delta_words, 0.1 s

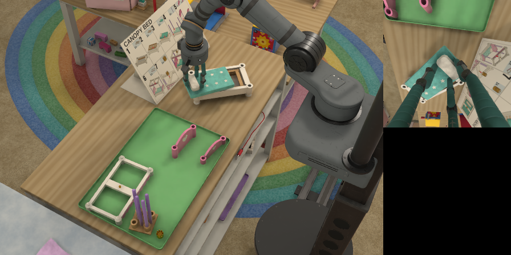R 5 1362 1316, 1 100 6, -94 3 -34, 52. Base. Camera 1496, -1 78 62, 100 1 0

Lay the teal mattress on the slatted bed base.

R right 30 down 10 away 42 tipaway 1 cw 5 close 9
